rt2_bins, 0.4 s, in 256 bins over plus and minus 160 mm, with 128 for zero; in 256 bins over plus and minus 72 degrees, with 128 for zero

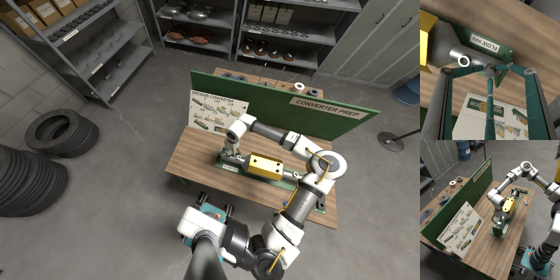R 454 54 133, 0 0 -100, 2 100 0, 35, tips 0 -24 199, 21 11 199, -20 12 200. Base. Camera 97 22 991, 41 19 -89, 41 -91 0

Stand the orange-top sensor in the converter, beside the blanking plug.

0 129 126 141 128 128 130 202 128 127 128 128 129 128 128 128 128 128 128 128
